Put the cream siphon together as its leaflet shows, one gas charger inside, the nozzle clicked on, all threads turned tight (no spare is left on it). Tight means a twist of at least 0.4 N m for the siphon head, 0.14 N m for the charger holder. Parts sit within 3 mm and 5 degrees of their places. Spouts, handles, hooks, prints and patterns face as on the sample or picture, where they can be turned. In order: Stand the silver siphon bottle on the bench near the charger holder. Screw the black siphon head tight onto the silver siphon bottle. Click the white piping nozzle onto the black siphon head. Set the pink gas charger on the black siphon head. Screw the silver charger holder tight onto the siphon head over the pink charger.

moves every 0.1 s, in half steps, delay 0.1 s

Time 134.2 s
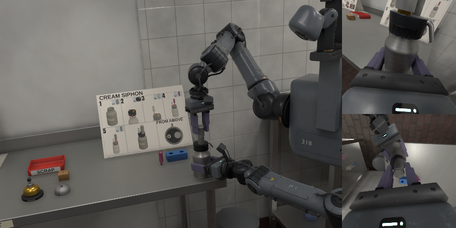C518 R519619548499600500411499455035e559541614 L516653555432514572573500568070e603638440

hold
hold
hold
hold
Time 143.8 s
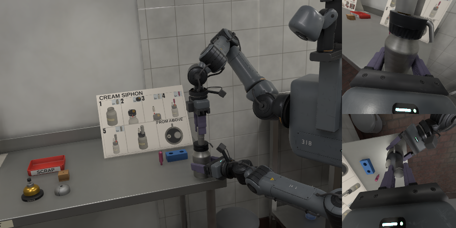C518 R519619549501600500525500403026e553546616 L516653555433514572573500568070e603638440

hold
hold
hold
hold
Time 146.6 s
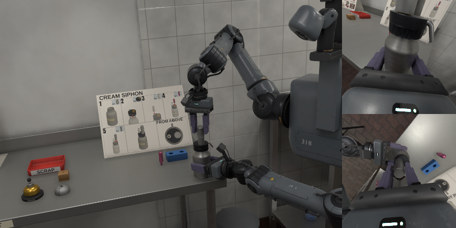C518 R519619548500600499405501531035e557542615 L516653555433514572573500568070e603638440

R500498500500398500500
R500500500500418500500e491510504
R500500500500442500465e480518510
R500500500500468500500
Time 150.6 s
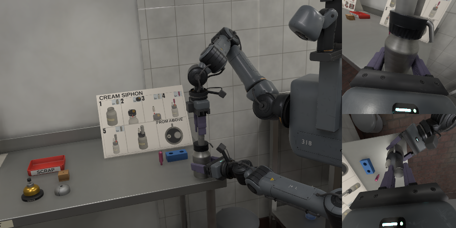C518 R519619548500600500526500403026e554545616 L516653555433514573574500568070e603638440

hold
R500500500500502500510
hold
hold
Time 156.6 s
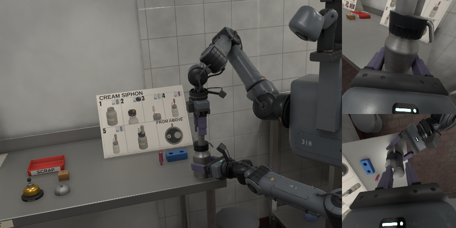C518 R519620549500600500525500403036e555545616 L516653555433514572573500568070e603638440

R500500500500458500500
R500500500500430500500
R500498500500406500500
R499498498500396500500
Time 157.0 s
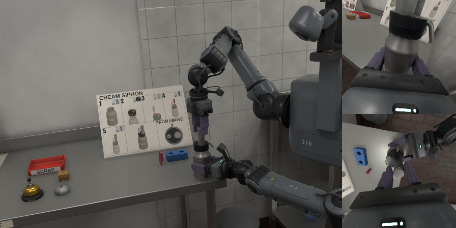C518 R519620549500600500561500421036e555544615 L516653555433514572573500568070e603638440

R499500498498392501500e515488497
R500500500498390501500
R498500501501390502500e498502501
R498500501501390502500e490508503
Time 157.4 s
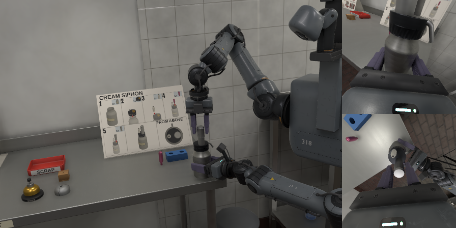C518 R519619549500600499600500493036e558542615 L516653555433514572573500568070e603638440

R500500500500390500500
R500500500500392500500
R500500500500392500500
R499500498501390502500e494504502
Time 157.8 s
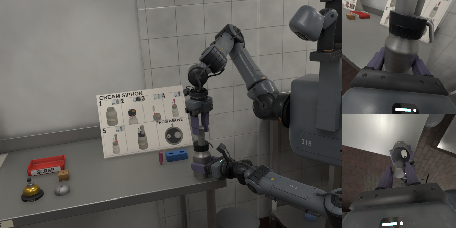C518 R519620549500600499572500569036e558542615 L516653555433514572573500568070e603638440

R499500498501390502500
R500500500500402500500
R500500500500426500500
R500498500498454501464
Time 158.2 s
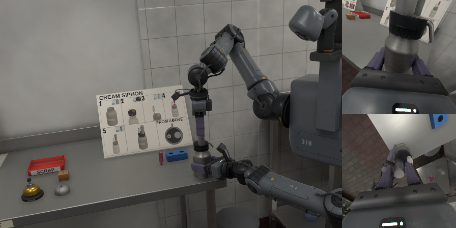C518 R519620549500600500503500600036e558542614 L516653555433514572573500568070e603638440

R498498501500480500500
hold
hold
hold
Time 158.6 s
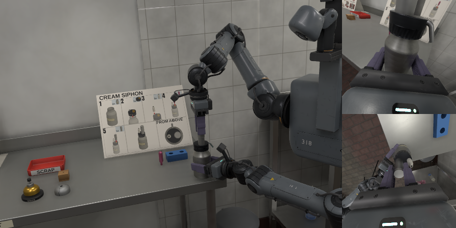C518 R519619549500600500489500599026e559541614 L516653555433514573573500568070e603638440

hold
R500500500500514500500
R500500500500538500500
R500500500500566500500
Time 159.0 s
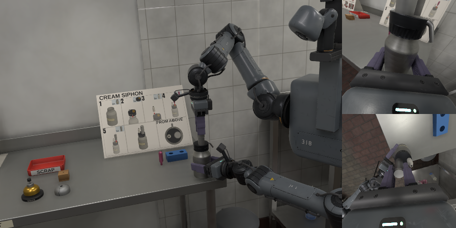C518 R519619549500600500496500600026e559541614 L516653555433514573574500567070e603638440

R500500500500586500500
R500502500500596500500
R499502498500600500500
R500500500500602500500
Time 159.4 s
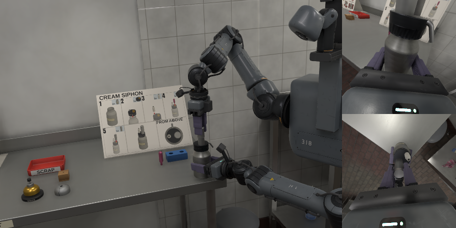C518 R519619549500600500557500582027e556543615 L516653555433514573574500567070e603638440

R500500500498600501500
R500500500500600500500e506496498
R500500500500602500500e513488493
R500500500500602500500
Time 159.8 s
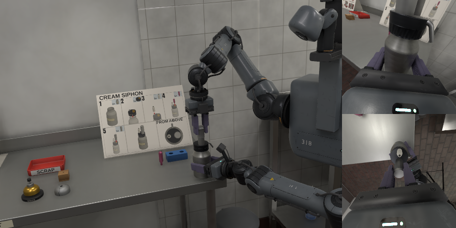C518 R519619549500600501598500520026e555544615 L516653555433514573574500568070e603638440

R500500500500600500500
R500500500500600500500
R499500498500600500500e494504502
R500500500500602500500e514488495
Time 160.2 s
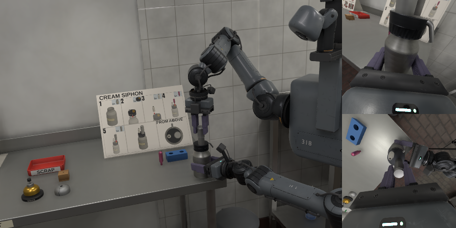C518 R519619549500600500585500447027e554545616 L516653555433514573574500567070e603638440

R500500500500602500500
R500500500500584500500
R500500500500558500500e498502501
R500500500500532500500
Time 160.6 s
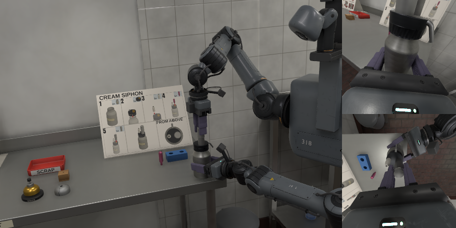C518 R519619549500600500534500406027e555544615 L516653555433514573574500568070e603638440

hold
hold
hold
hold
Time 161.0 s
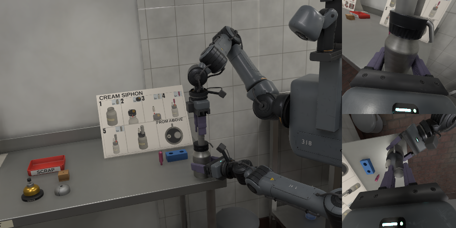C518 R519619549501600500526500403026e555544615 L516653555433514573574500568070e603638440

hold
R499500498500516500500
R499500498500528500500
R500500500500522500500
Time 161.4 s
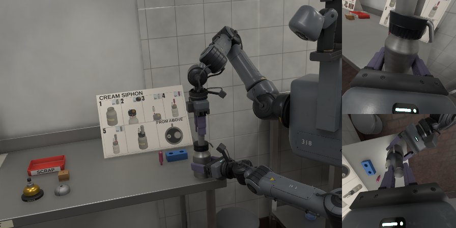C518 R519619548501600500519500402026e555544615 L516653555434514573574500567070e603638440

hold
L497500500
hold
R500500500500504500519 L497500500499496498524
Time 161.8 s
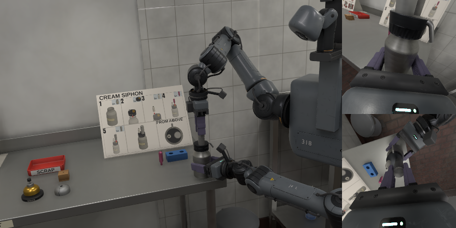C518 R519619549500600500514500401026e555544615 L516653555434514573574500567070e603638440

hold
hold
hold
hold
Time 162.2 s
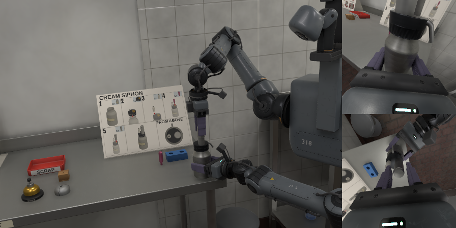C518 R519620549500600500513500401045e555544615 L516653555433514573573500568077e603638440

R500500500500500500500
R500496500500500500514 L503498498500500500500
R500476500 L520492480
R500452500500500500522 L538484460
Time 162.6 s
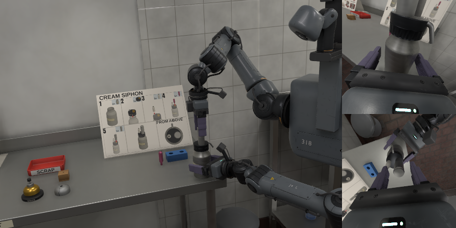C518 R519618549501600500512500401059e555544615 L516653554432515572573500568094e603638440

R502432499 L552480443
R500420497500500500521 L560476437
R500426500 L555476443
R500442500 L543480454
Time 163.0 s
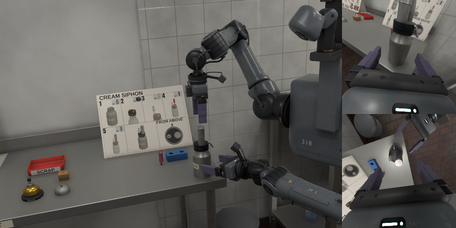C518 R519603548500600500512500401094e562538612 L528648542432515572573500569094e611636427

R500468500 L524488475
hold
R498500501
hold
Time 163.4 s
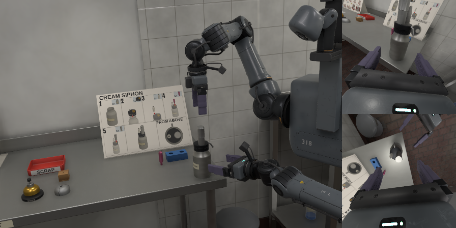C518 R519597548500600500512500401094e566534608 L532646537432515572573500568094e616635420

hold
hold
hold
L500500500
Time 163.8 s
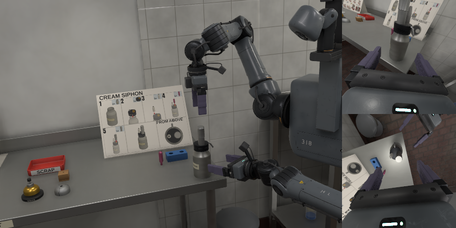C518 R519597548500600500512500401094e566534608 L532646537432515572573500568094e616635420

hold
hold
hold
hold
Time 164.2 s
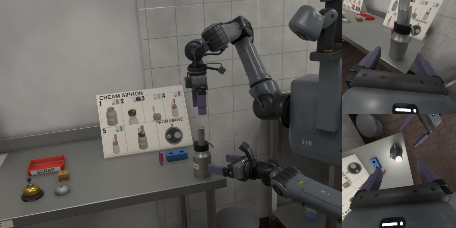C518 R519597548500600500512500401094e566534608 L532646537432515572573500568094e616635420

hold
hold
hold
hold
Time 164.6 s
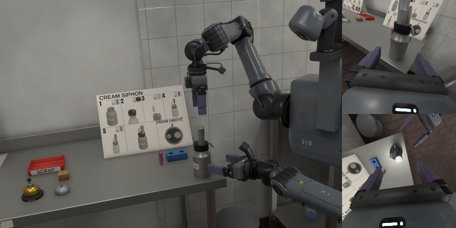C518 R519597548500600500512500401094e566534608 L532646537432515572573500568094e616635420

hold
hold
hold
hold
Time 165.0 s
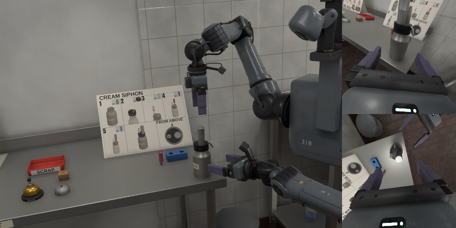C518 R519597548500600500512500401094e566534608 L532646537432515572573500568094e616635420

done
